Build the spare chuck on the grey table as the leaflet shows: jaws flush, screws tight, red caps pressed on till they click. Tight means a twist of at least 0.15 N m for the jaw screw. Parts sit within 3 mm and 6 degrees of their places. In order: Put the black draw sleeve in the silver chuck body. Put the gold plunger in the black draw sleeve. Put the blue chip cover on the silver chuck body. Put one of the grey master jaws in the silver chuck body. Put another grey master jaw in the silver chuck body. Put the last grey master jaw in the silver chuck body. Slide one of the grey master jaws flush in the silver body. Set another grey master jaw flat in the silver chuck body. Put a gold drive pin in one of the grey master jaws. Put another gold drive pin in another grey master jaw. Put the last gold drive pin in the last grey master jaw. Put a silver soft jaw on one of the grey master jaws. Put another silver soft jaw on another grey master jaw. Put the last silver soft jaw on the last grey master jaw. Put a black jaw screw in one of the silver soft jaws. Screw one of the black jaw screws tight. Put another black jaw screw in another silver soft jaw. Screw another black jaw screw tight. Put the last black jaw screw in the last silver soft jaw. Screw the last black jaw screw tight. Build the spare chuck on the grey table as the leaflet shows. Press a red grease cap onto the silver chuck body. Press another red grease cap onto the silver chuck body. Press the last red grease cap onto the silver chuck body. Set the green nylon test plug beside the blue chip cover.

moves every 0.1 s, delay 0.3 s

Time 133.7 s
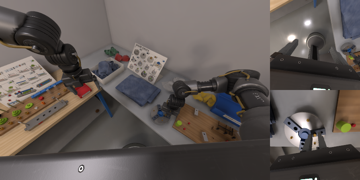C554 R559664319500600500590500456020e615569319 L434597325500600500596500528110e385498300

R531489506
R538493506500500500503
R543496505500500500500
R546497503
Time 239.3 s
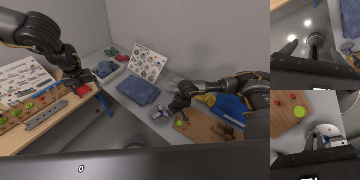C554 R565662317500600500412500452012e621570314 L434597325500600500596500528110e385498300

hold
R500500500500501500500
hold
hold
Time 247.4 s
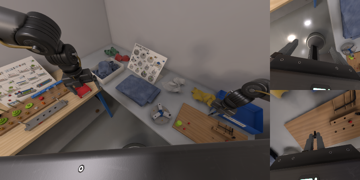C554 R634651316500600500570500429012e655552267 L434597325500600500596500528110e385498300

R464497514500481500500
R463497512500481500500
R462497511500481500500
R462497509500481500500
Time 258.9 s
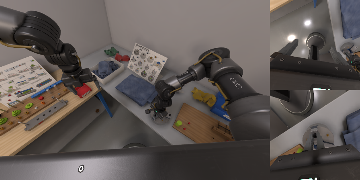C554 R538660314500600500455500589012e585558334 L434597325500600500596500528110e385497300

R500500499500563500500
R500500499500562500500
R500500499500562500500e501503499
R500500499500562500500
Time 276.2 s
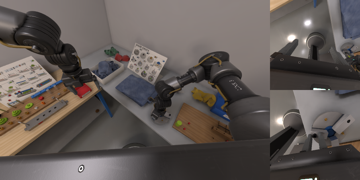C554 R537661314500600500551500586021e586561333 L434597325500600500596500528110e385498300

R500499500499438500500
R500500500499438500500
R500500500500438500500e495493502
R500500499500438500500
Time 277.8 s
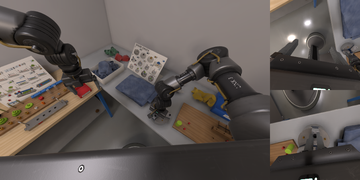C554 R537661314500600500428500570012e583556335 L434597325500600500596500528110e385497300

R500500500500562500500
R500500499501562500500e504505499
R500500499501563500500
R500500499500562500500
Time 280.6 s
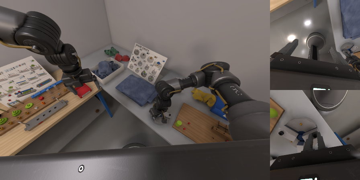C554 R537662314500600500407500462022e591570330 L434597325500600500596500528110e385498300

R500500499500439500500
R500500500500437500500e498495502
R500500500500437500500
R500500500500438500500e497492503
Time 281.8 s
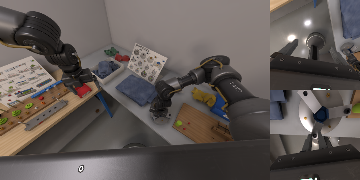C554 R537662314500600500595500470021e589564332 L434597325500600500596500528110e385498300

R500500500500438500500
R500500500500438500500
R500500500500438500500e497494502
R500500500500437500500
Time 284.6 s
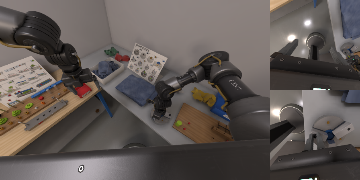C554 R538662314500600500551500586012e586560333 L434597325500600500596500528110e385497300

R500500499500562500500
R500500500500562500500e502503499
R500500500500563500500
R500500500500562500500
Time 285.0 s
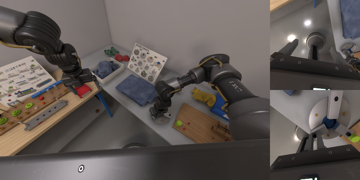C554 R537662314500600500600500503012e588564332 L434597325500600500596500528110e385497300

R500500500500562500500
R500500500500562500500e501503499
R500500500500562500500
R500500500500562500500
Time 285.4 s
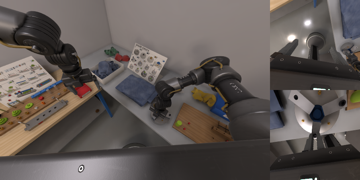C554 R537662314500600500573500432012e589565332 L434597325500600500596500528110e385498300

R500500500500563500500
R500500500500562500500
R500500500500562500500e502503499
R500500500500563500500
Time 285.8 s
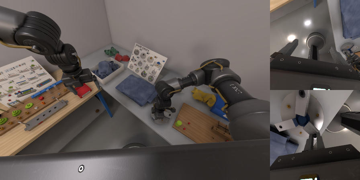C554 R537662314500600500482500402012e590568331 L434597325500600500596500528110e385498300

R500500500500559500500
R500500500500538500500
hold
hold
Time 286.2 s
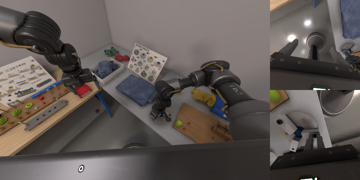C554 R537662315500600500419500442013e591569330 L434597325500600500596500528110e385497300

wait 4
R501500499500500500510
R500498499
R500491499e496485505
R501482500e495472508
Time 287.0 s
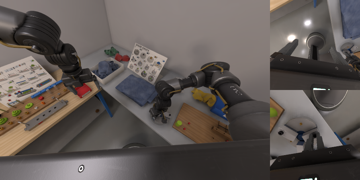C554 R537662315500600500408500462012e591570330 L434597325500600500596500528110e385497300

R504479502e500474505
R507481504500499500500e507480501
R515484507500498500500
R523486511500497500500
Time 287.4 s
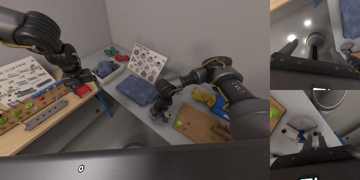C554 R538657315500600500408500462022e590565332 L434597325500600500596500528110e385497300

R532489515500496500500
R538492517500495500500
R544495517500494500500
R546496517500493500500
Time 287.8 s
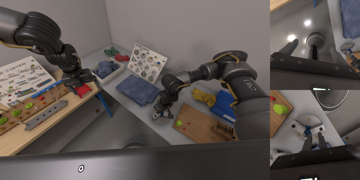C554 R545651318500600500409500459022e597558330 L434597325500600500596500528110e385498300

R547498515500493500500
R547499514500493499503e537491474
R546500511500493499500e533492474
R545501509500493500500e532494472
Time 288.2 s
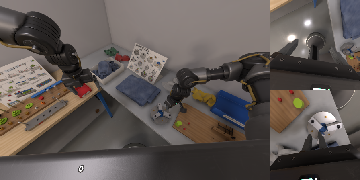C554 R563649325499600500413500451022e615554322 L434597325500600500596500528110e385498300

R545503506500494500500e530497471
R545503504500494500500e526497472
R544503502500493499500
R544504500500493499500
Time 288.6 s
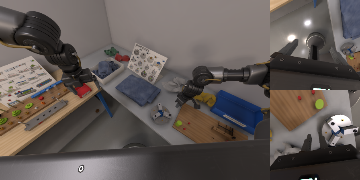C554 R582649330500600500418499442025e630551310 L434597325500600500596500528110e385498300

R542504497501493500500
R542504495501493500500
R541505492500493500500
R541505490500494500503
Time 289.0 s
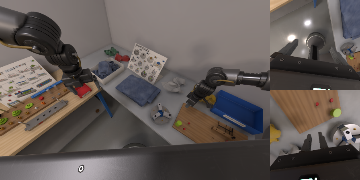C554 R600651330500600500424500435025e640550299 L434597325500600500596500528110e385498300

R540505487500494500500
R540505485500493499500
R538506483500493499500
R538506481500493500500
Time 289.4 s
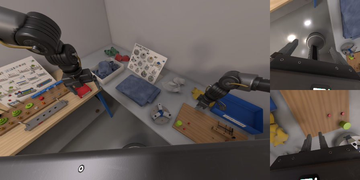C554 R617653327499600500431500428025e647551287 L434597325500600500596500528110e385498300

R538506478500493500500
R538506476500494500500
R536506474500494500500
R536506472500493500500
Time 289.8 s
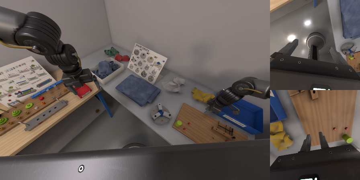C554 R634655320500600500439500421028e653551275 L434597325500600500596500528110e385498300

R535506469500493499500
R535506467501493499500
R534506464500494500500
R533506462500494500500e502499467
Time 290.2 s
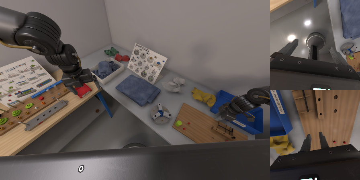C554 R651658307500600500448500415028e657551259 L434597325500600500596500528110e385498300

R531507463500494500500e501501469
R527507465500494500500
R523506470500495500500
R517506475500496500500
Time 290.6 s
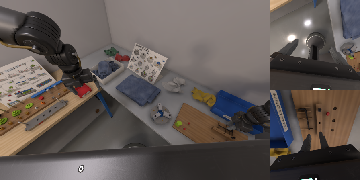C554 R663660294500600500455500411028e658550249 L434597325500600500596500528110e385497300

R511507483
R507507489500499499500
R504506496
R501505498e501496506
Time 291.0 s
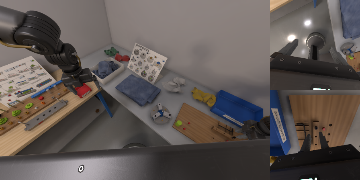C554 R671663282499600500461500408028e658550240 L434596325500600500596500528110e385497300

R500503500e500497506
hold
hold
hold
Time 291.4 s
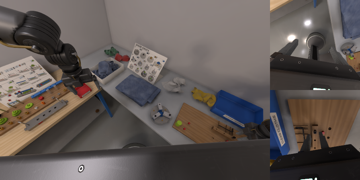C554 R673666280500600500461500408028e658550241 L434597325500600500596500528110e385498300

hold
R500506500
R500512500
R500514501
R500514500
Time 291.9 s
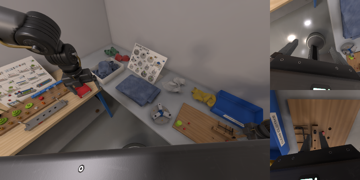C554 R673667280500600500461500408028e658550242 L434597325500600500596500528110e385498300

R499513501
R500510500
R499506500
hold
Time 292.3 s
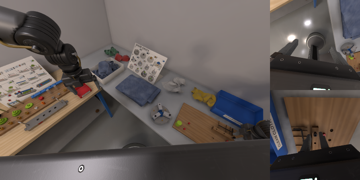C554 R673672280500600500461500408028e658551246 L434597325500600500596500528110e385498300

hold
R500499499500500500472
hold
R500500500
hold
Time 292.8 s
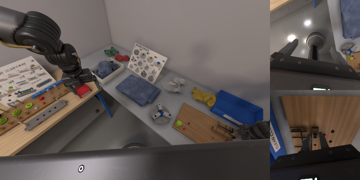C554 R673674280500600500461500408028e658552249 L434597325500600500596500528110e385498300

hold
hold
hold
hold
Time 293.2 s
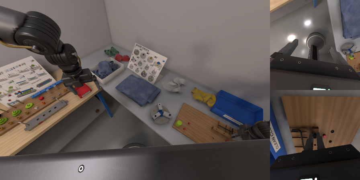C554 R673674280500600500461500408012e658552249 L434597325500600500596500528110e385498300

R500493500
R500485500e502492489
R500478500e502489485
R499476499
R497476502500498500500
R493478505500496500500
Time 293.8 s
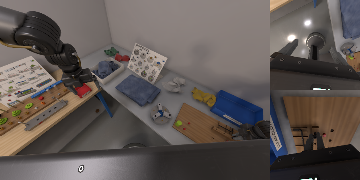C554 R673671280500600500461500408012e658551246 L434597325500600500596500528110e385498300

R486481510500492501500
R479483514500488501500
R470485520500483500500
R464487523500479500500
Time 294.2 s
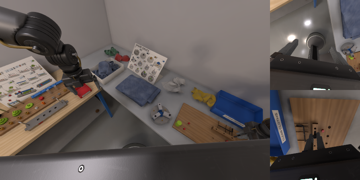C554 R671661282500600500465500406012e658547240 L434597325500600500596500528110e385498301

R458488527500475500500
R455490527500474500500
R453492528500473500500
R452493528499473500500
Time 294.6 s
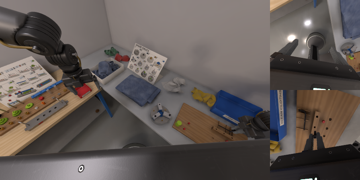C554 R660656289500600500486501401012e658547241 L434597325500600500596500528110e385498301

R452493528499473500500
R451494526500473500500
R451495525500473501500
R451495525500473501500
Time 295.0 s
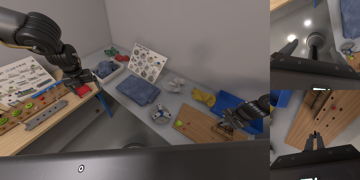C554 R641652300500600500524500403012e658549252 L434597325500600500596500528110e385498300

R451496525500473500500e486507547
R451496524500473500500e482505549
R451497524500473500500e478505550
R449497523500473500500
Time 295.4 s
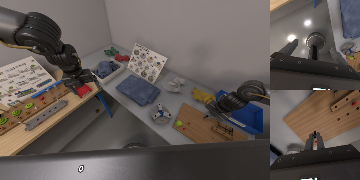C554 R621650311500600500560500420012e655554268 L434597325500600500596500528110e385498300

R449498522500474500500
R449498521500473501500e466498550
R450499520500473501500e463490549
R450499520500473500500
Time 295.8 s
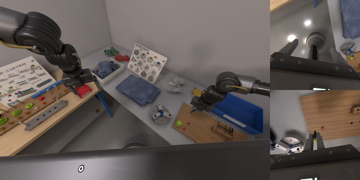C554 R600648320500600500586500449012e646556289 L434597325500600500596500528110e385498300

R448499520500473500500
R448500519500473500500e454497540
R452502517500475500500e455492535
R455502515501477500500e456493530
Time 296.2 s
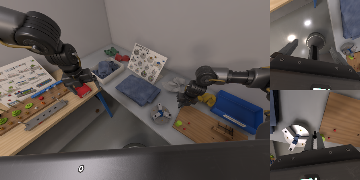C554 R577647330500600500600500490012e626554313 L434597325500600500596500528110e385497300

R463503511500481501500
R471504509500485501500
R481506506500490500500
R489508504501494500500
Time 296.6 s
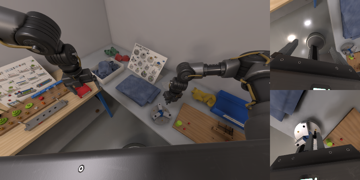C554 R557648337500600500597500525012e609552326 L434597325500600500596500528110e385498300

R496509502
R499509500
R500506499500500500500
hold
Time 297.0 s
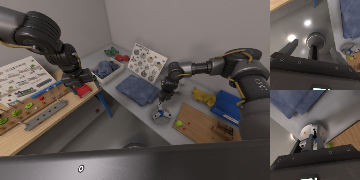C554 R550650339500600500593500538012e603554328 L434597325500600500596500528110e385498300

hold
R500499500
hold
hold
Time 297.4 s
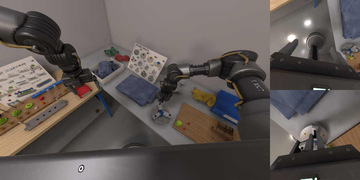C554 R550653339500600500593500538012e602556328 L434597325500600500596500528110e385498300

hold
R500500500
R500501500
R499503500
R499504499
R500505499
R500506500
R500506500
